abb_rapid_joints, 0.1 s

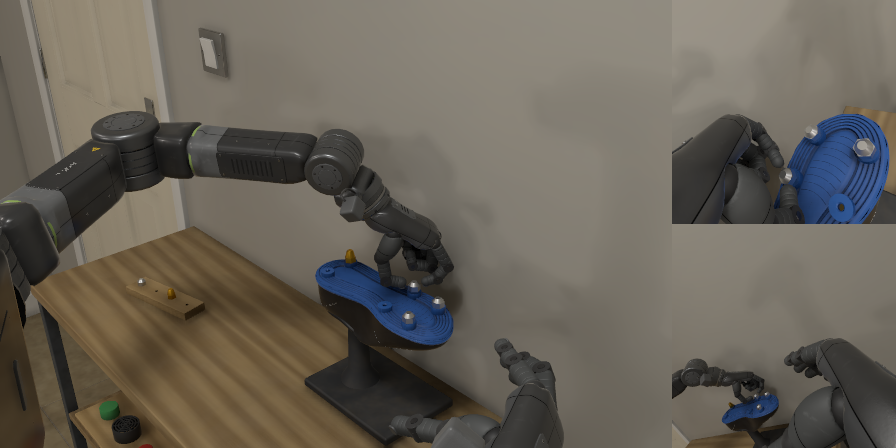R joints 38 38 -14 108 -77 53 -146, 462 -99 357, -21 95 -22, 93 27 25, 96, tips 15 -12 123, 21 106 124, 4 106 125, -13 107 122, -28 104 102. L joints 103 60 -101 91 82 -54 23, 567 321 209, -1 0 -100, -98 22 1, 10, tips 18 -29 106, 18 -65 107, 7 -43 68, -10 -41 60, -22 -40 53. Torso joints 302. Base. Camera 246 -622 785, 20 88 -43, 97 -24 -6
T_ROB_R: MoveAbsJ [37.8,37.8,-14.4,108.5,-76.6,53.0,-146.4], vmax, fine, tool0;
T_ROB_R: g_MoveTo 96.0;
T_ROB_R: Set_thumb [15.0,-12.0,123.1];
T_ROB_R: Set_index [21.1,105.7,124.2];
T_ROB_R: Set_middle [4.0,106.3,125.3];
T_ROB_R: Set_ring [-12.5,106.7,121.6];
T_ROB_R: Set_little [-28.1,104.4,102.2];
T_ROB_L: MoveAbsJ [102.7,59.8,-100.9,91.4,81.8,-53.9,22.9], vmax, fine, tool0;
T_ROB_L: g_MoveTo 10.1;
T_ROB_L: Set_thumb [18.2,-28.8,106.3];
T_ROB_L: Set_index [17.6,-64.5,107.2];
T_ROB_L: Set_middle [6.6,-43.2,67.6];
T_ROB_L: Set_ring [-9.8,-41.2,59.7];
T_ROB_L: Set_little [-21.9,-40.5,53.4];
Set_torso [302.2];
Set_base [0.0,0.0,0.0];

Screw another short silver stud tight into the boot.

T_ROB_R: MoveAbsJ [38.4,37.9,-14.5,108.6,-76.7,53.1,-145.6], vmax, fine, tool0;
T_ROB_L: MoveAbsJ [103.7,57.0,-101.3,96.2,66.0,-65.6,57.2], vmax, fine, tool0;
T_ROB_L: g_MoveTo 10.6;
T_ROB_L: Set_thumb [17.2,-28.9,106.3];
T_ROB_L: Set_index [17.1,-65.1,107.1];
T_ROB_L: Set_middle [6.6,-43.3,73.2];
T_ROB_L: Set_ring [-9.9,-41.3,61.7];
T_ROB_L: Set_little [-20.9,-39.6,57.8];
Set_torso [298.1];
